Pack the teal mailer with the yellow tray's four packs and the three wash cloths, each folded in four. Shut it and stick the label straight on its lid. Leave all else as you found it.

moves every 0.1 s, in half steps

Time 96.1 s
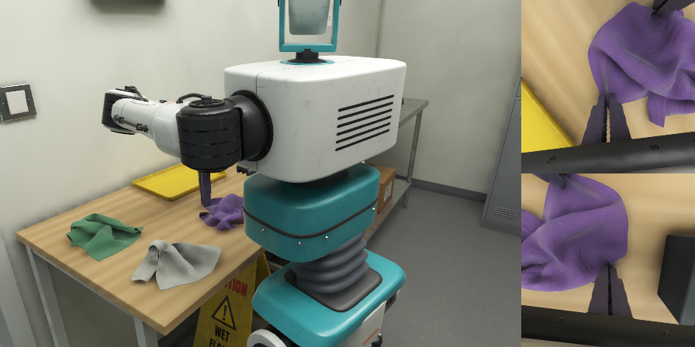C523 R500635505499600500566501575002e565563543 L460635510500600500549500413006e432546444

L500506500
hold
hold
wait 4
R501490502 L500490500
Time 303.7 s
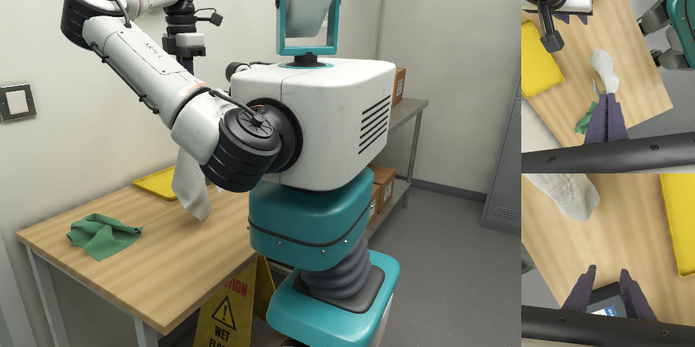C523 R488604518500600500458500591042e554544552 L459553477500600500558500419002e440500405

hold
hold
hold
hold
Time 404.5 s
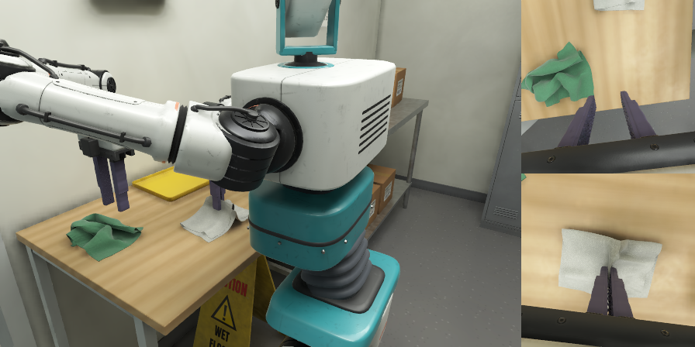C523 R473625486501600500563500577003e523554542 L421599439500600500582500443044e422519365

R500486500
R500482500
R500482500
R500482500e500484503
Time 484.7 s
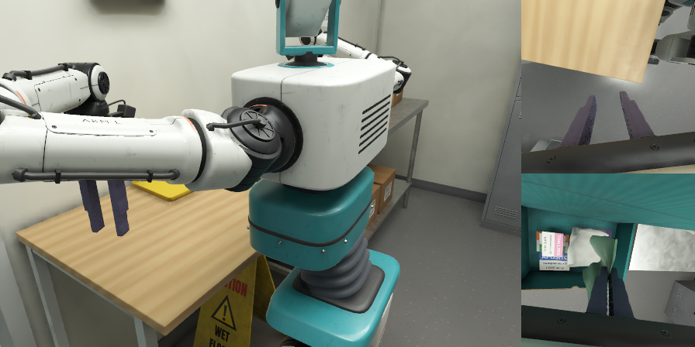C523 R556578594518595525554469578004e603542539 L434591400500600500597500474042e437524325

R540494563511500494500
R540496560509500495500
R538498554
R530500547
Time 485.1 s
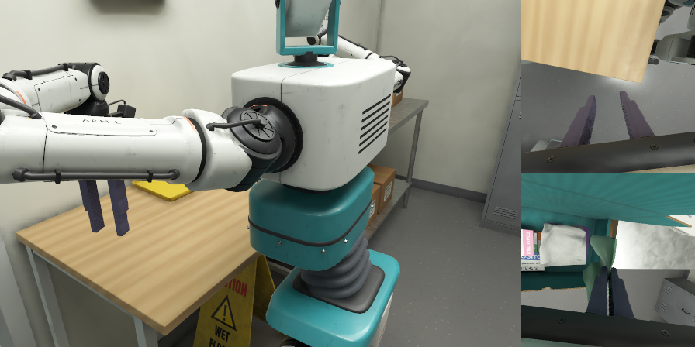C523 R566577608521593530553463576004e602542539 L434591400500600500597500474042e437524325

R529500543
R528500542
R527502540
R526506538
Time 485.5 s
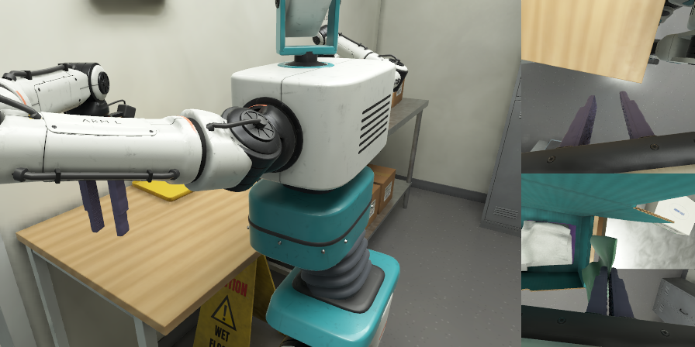C523 R572578617521593530553463576004e600541540 L434591400500600500597500474042e437524325

R521520532
R515534522
R508542509
R499546498
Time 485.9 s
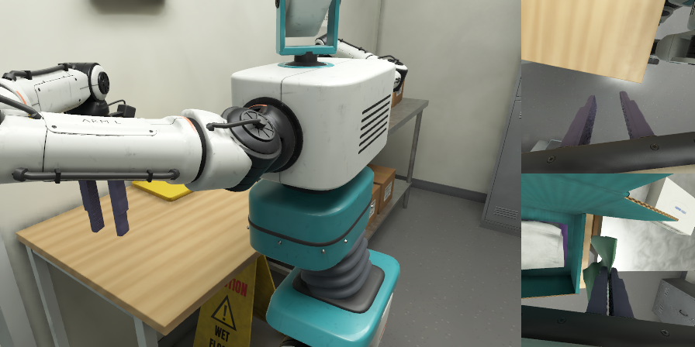C523 R575584621522593530553463576004e601542540 L434591400500600500597500474042e437524325

R490544488e514512492 Le500498500
R485538478
R479530471
R477526465
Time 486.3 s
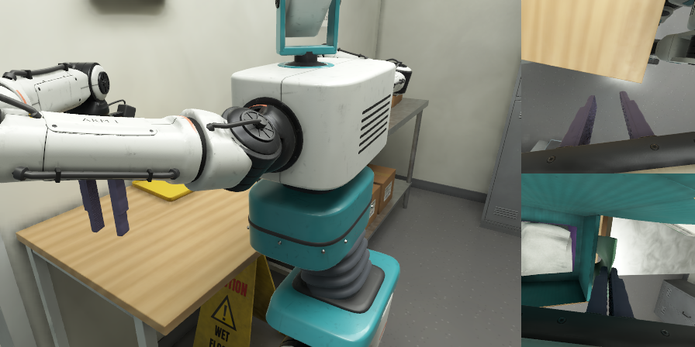C523 R571594616522593531553462576004e603544538 L434591400500600500597500474042e437524325

R476522463
R477524465
R479528468
R481532469
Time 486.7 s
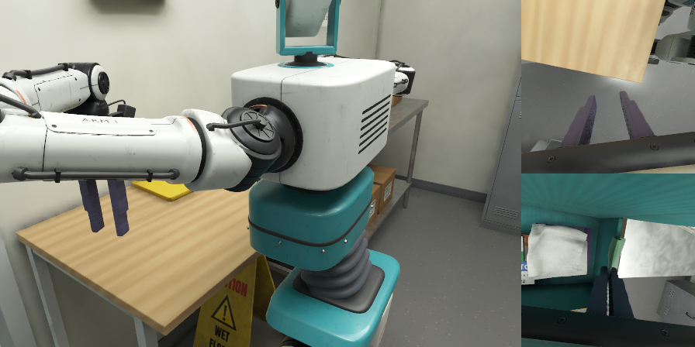C523 R566600609522593531553462576004e606544537 L434591400500600500597500474042e437524325

R480534472
R482536474
R485530478
R490520485
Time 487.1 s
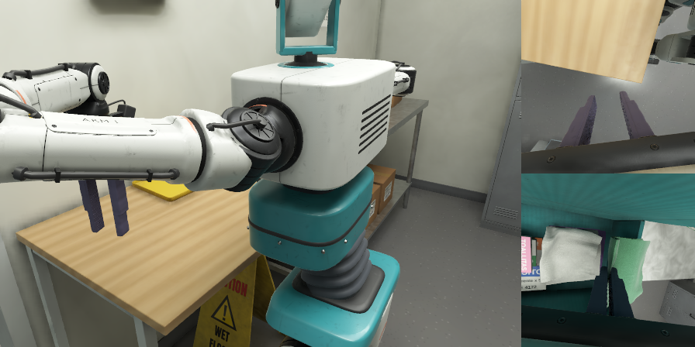C523 R563606604522593531553462576004e607544536 L434591400500600500597500474042e437524325

R495510491
hold
hold
hold
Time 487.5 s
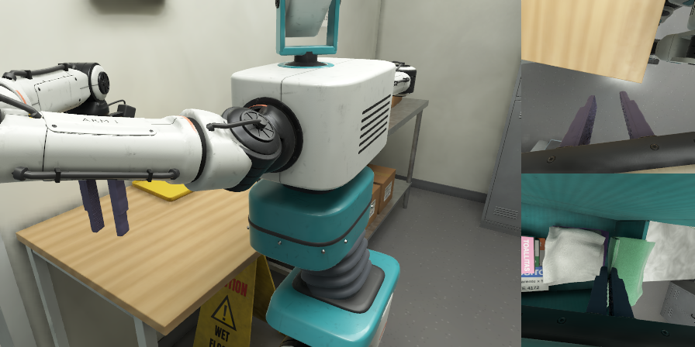C523 R562607603521593531553463576004e607544536 L434591400500600500597500474042e437524325

hold
hold
hold
R498506501
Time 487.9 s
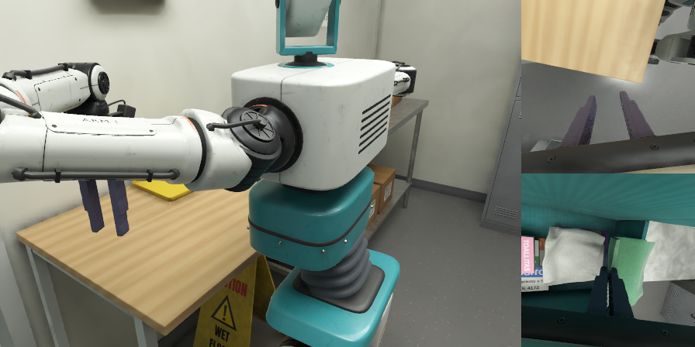C523 R562607603521593531553463576004e607544536 L434591400500600500597500474042e437524325

R499514498
R497522497
R496528495
R495530494
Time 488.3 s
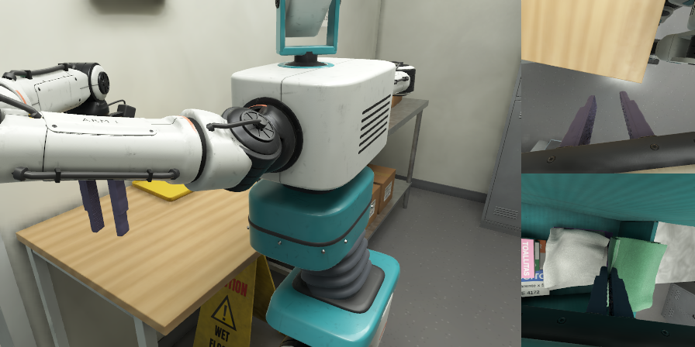C523 R562613602522593531553463576004e607544536 L434591400500600500597500474042e437524325

R497528493
R494528492
R491528489
R492524486
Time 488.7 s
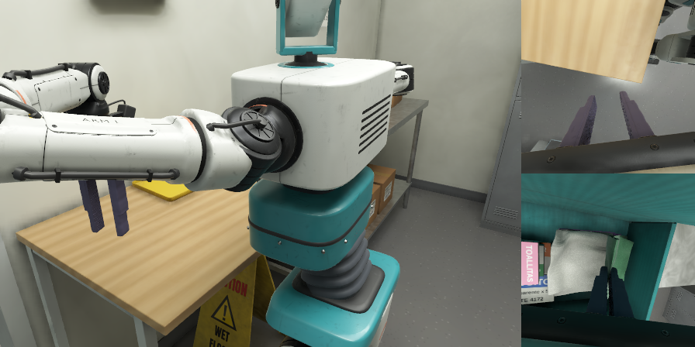C523 R560619600522593531553463576004e606544536 L434591400500600500597500474042e437524325

R490522485
R488520482502500499500
R485514478
R484510477503500497500
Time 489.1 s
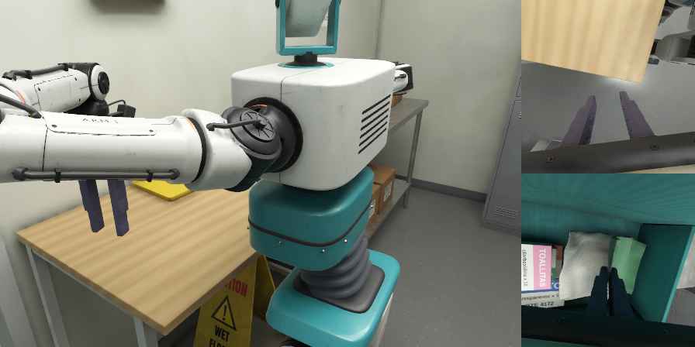C523 R557623596522592532553461576004e605544537 L434591400500600500597500474042e437524325

R484506477
R484504477503500497500
R486504476503500497500
R488504482
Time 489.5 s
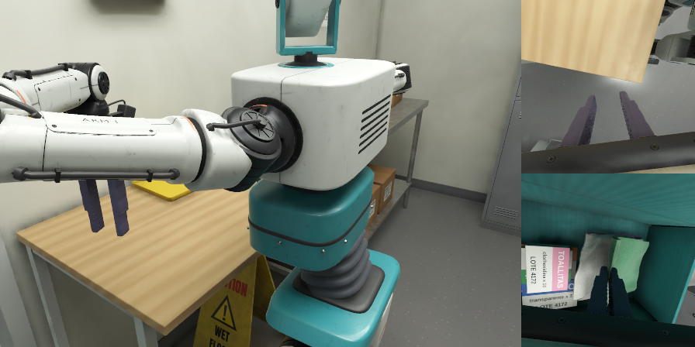C523 R554624591524591534552458575004e604544538 L434591400500600500597500474042e437524325

R492504486502500499500
hold
R497500497
hold
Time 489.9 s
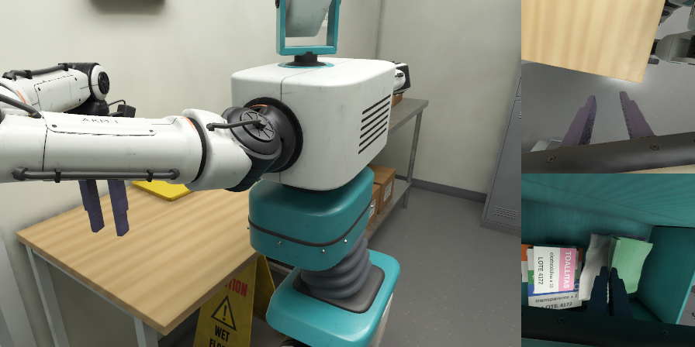C523 R553624589524591534552458574004e604544538 L434591400500600500597500474042e437524325

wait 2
R501500502
hold
R499502498
R496502495
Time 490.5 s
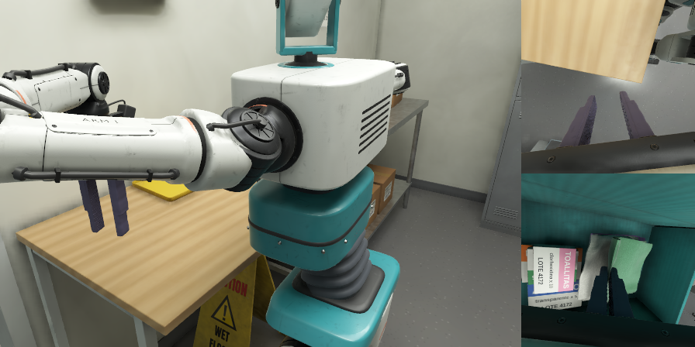C523 R553624589524591534552458574004e603544538 L434591400500600500597500474042e437524325

R496502495
hold
hold
R500500500500500500515
hold
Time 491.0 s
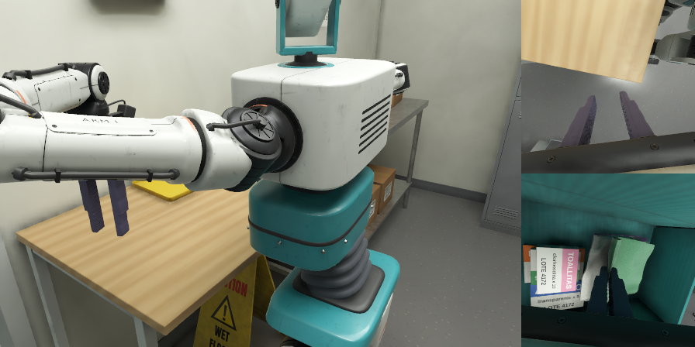C523 R552624589524591534552458574004e603544538 L434591400500600500597500474042e437524325

hold
hold
hold
hold
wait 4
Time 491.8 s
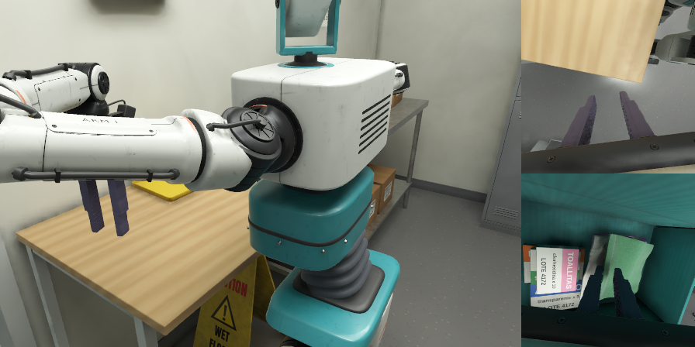C523 R552624589524591534552458574019e603544538 L434591400500600500597500474042e437524325

R497498497
R495496491
R492492486
R490490485
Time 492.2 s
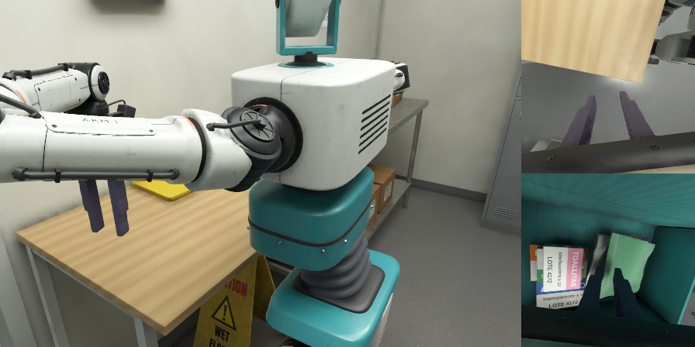C523 R551623586524591535552458574019e603544538 L434591400500600500597500474042e437524325

R489488486
R490484488
R489478483
R489470483498500501500
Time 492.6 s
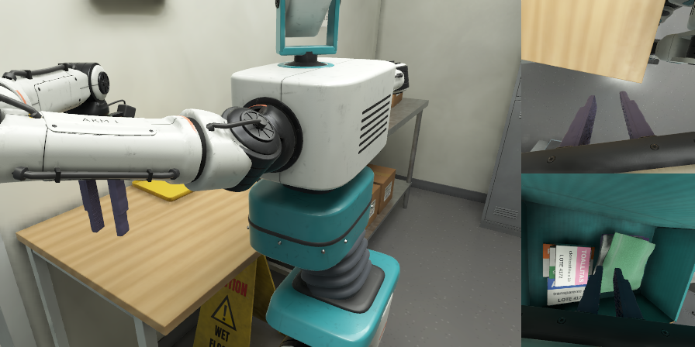C523 R548619583524591534552458575019e603544539 L434591400500600500597500474042e437524325

R492462486495500504500e505506493
R495456491492500506500e508506491
R498454494489500506500e509504492
R499454496489500506500e506504495
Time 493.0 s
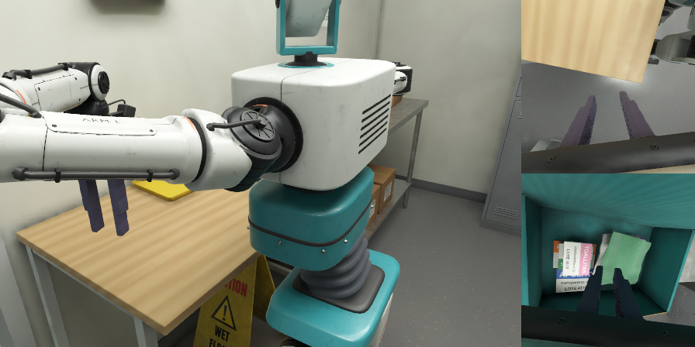C523 R547609581520594529553465577019e605544537 L434591400500600500597500474042e437524325

R497456497489500506500
R497454497488500507500
R500452497488500507500
R500454497489500506500
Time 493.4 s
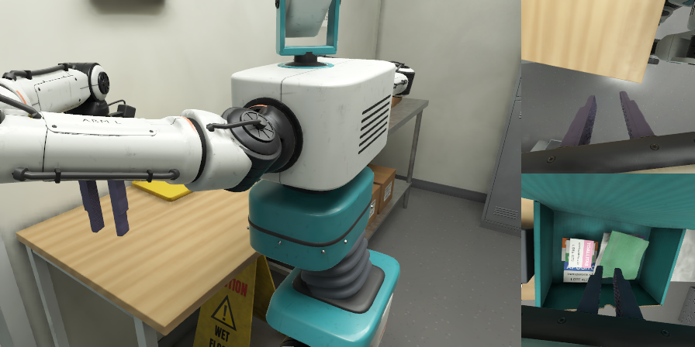C523 R547599580514597521555475580019e606545537 L434591400500600500597500474042e437524325

R497464497492500506500
R496476498495500504500
R500486500
hold
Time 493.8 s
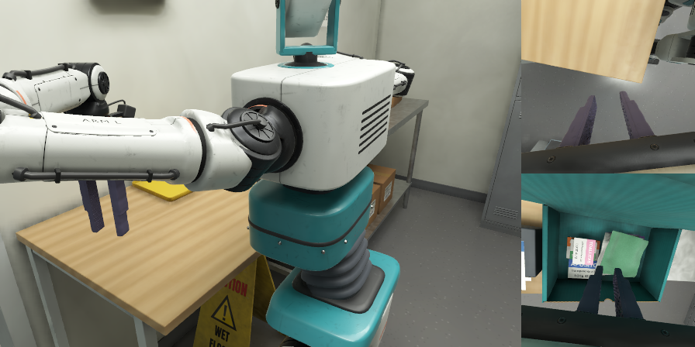C523 R547594580512598517556479580019e605545537 L434591400500600500597500474042e437524325

hold
hold
R488502482497500503500
R474502462491500505500
R460500440486500508500
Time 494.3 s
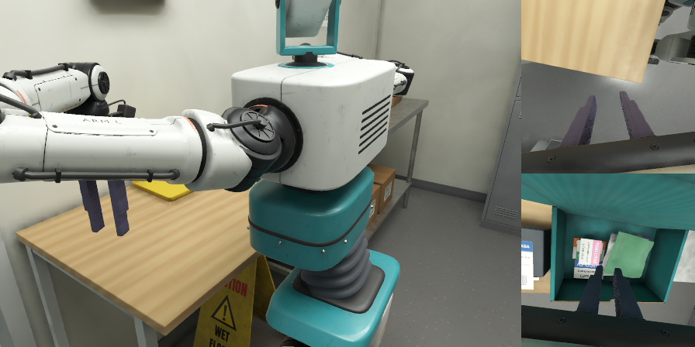C523 R545594577511598516556481581019e605544537 L434591400500600500597500474042e437524325

R447498424485500510500
R445498419485498510500
R445498419486496508500
R445496419488494507500
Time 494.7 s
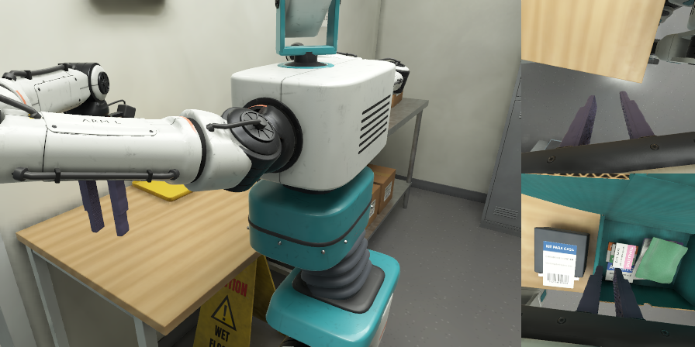C523 R534594561504600505556493583019e601543540 L434591400500600500597500474042e437524325

R446496417491492505503
R448494419495490504500
R449492420497486503505
R451492424498480501500
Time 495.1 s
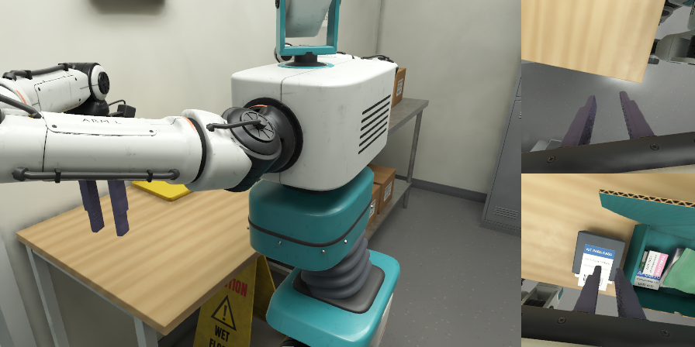C523 R520592541500600501549499587024e593540544 L434591400500600500597500474042e437524325

R455492428498476501500e448476519
R463492438497472500500e451474516
R470492450498468501500e458478511
R473494457498466501500
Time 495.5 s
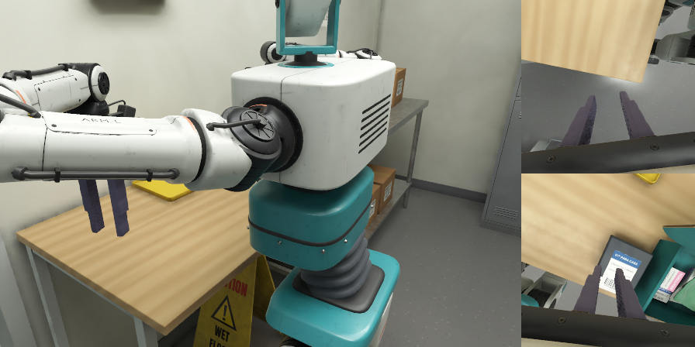C523 R511591527500600501529499596024e582535548 L434592400500600500597500474042e437524325

R478492463498466501503
R484492467500466500500
R485494471500466500504
R486494473498466501500
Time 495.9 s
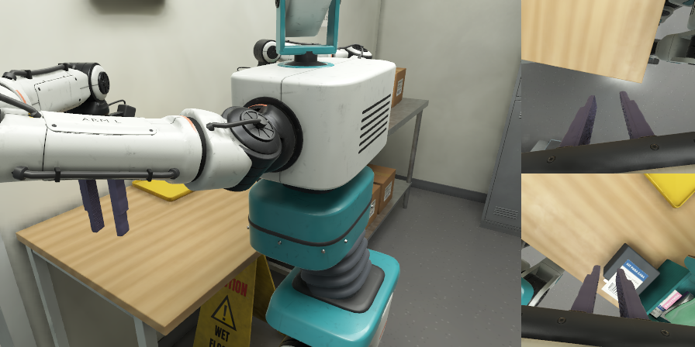C523 R507589520500600501503499600028e575532550 L434591400500600500597500474042e437524325

R486494473498466501500
R487492474500468500500
R486492476500468500500
R487494474500466500500
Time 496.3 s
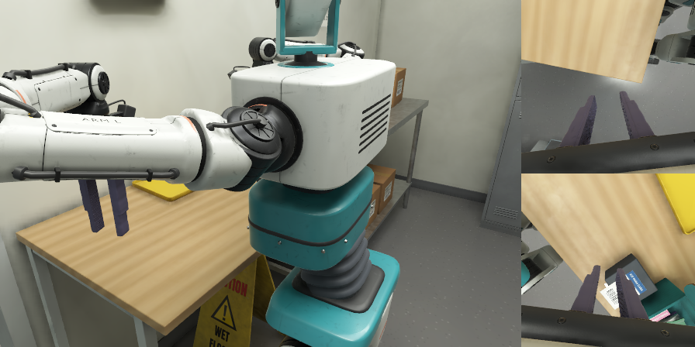C523 R504588515500600500481499598028e569531550 L434591400500600500597500474042e437524325

R487494474500468500500
R489494480500474500500e479486499
R492496486500482500500
R497498493500490500500
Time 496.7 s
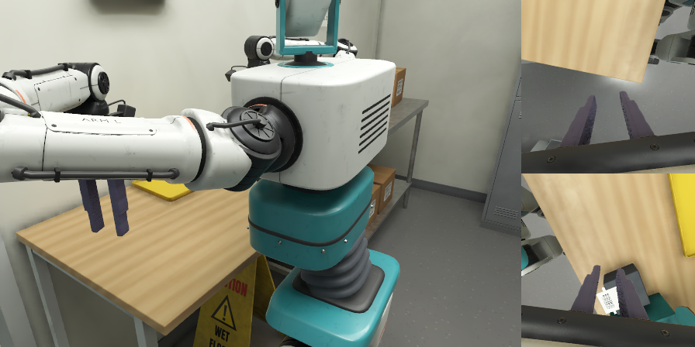C523 R502586510500600501459499591028e564528550 L434591400500600500597500474042e437524325

hold
hold
B499500500
B493500500
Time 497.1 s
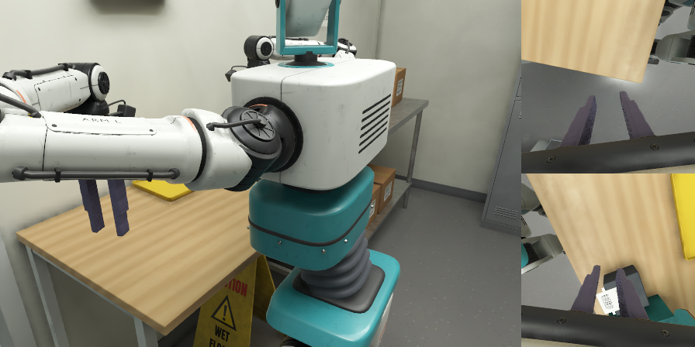C523 R502586509500600501457499590028e564528550 L434591400500600500597500474042e437524325

B481500500
B468500500
B456500500
B447500500
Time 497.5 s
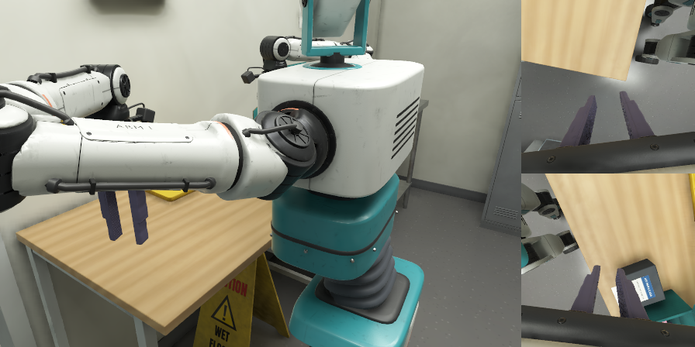C523 R512586503500600500457500590028e575528544 L444591393500600500597500475042e448524318

B441500500
B439500500
B440500500
B444500501
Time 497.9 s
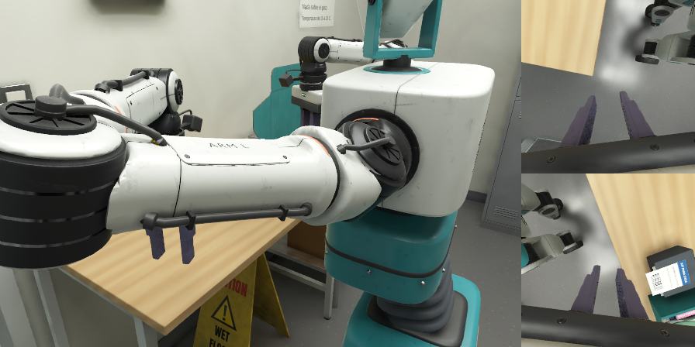C523 R538586487500600501457499590028e597528530 L470591377500600500597500474042e470524304

B451500501
B460500500
B472500500
B486500500
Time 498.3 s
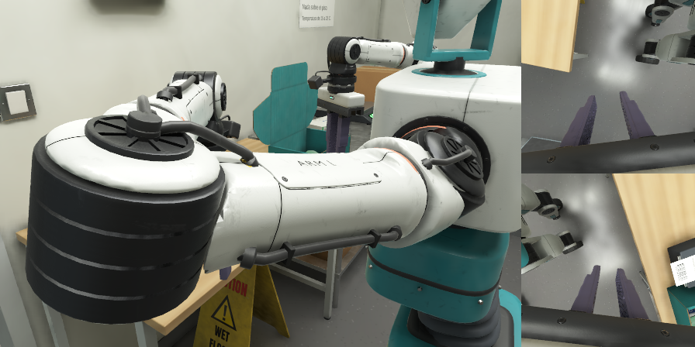C523 R552586478500600501457499590028e613528520 L484591369500600500597501475042e486524294

R497502503499500498500 B497500498
B501500494
B501500488
B500500481
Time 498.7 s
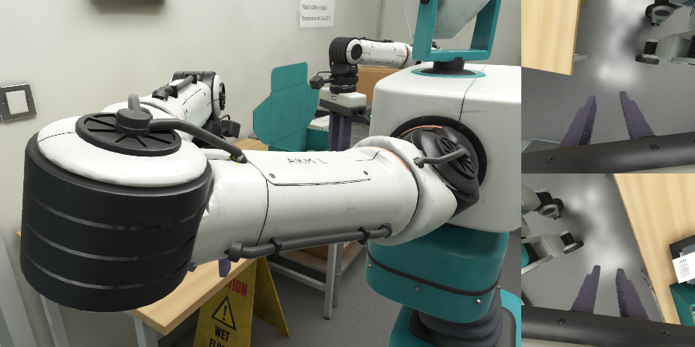C523 R553586479500600500459500591028e616528519 L483591371500600500596500473042e485524296

B499500474
B499500468
B500500462
L501500502 B500500456
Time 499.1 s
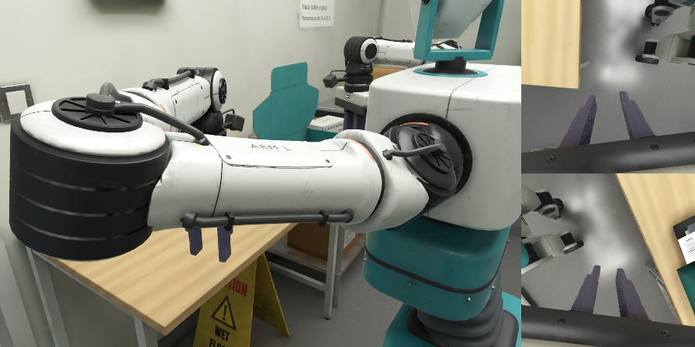C523 R564586482500600500469500595028e629528516 L482591383500600500593500462042e477524306

L500500503 B500500451
R503500500 B500500446
B500500441
B500500436
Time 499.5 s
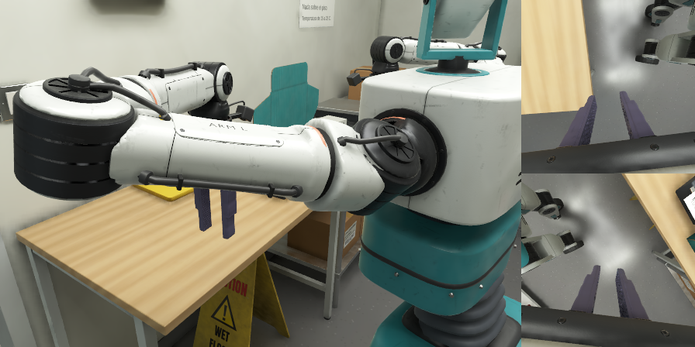C523 R579586485500600500484500599028e650528507 L483591399500600500586500449042e465524326

B500500432
B500500429
B500500426
B500500423
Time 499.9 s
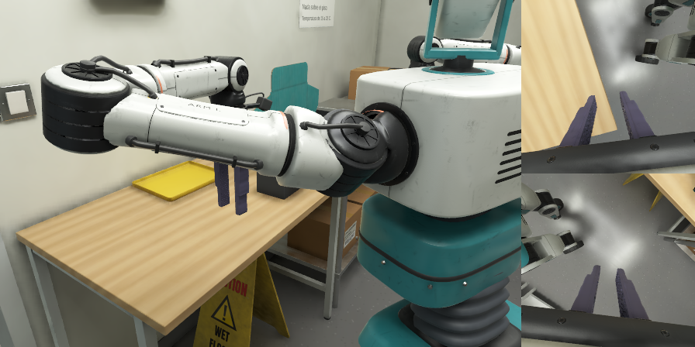C523 R604586484500600500509500600028e675528491 L489591424500600500571500429042e455524354

B500500421
B500500419
B500500418
B500500417
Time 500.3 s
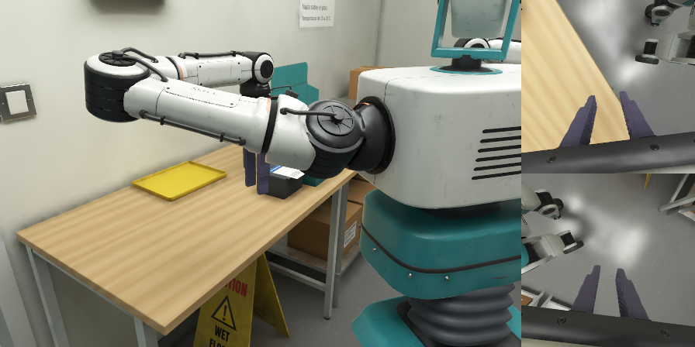C523 R628586477500600500533500594028e698528466 L502591448500600500551500414042e452524388

B500500417
B500500417
B500500418
B500500420
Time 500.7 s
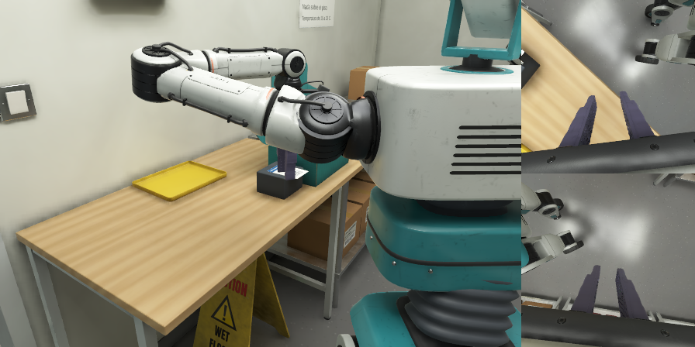C523 R647586466500600500553500584028e715528435 L518591465500600500530500405042e457524423

B500500422
B500500424
B500500427
B500500430
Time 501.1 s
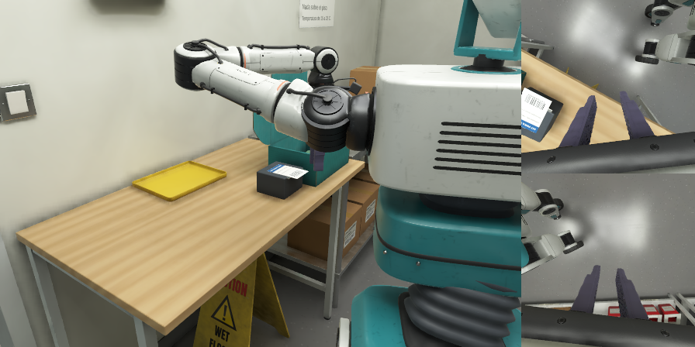C523 R666586448500600500574500568028e723528404 L542591481500600500504500400042e469524453

B500500434
B500500438
B500500443
B500500448
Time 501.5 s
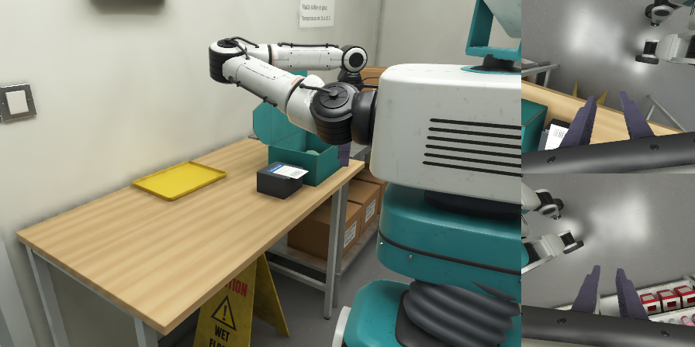C523 R677586432500600500585500553028e725528378 L560591488500600500486500401042e484524474

B500500454
B500500459
B500500465
B500500471
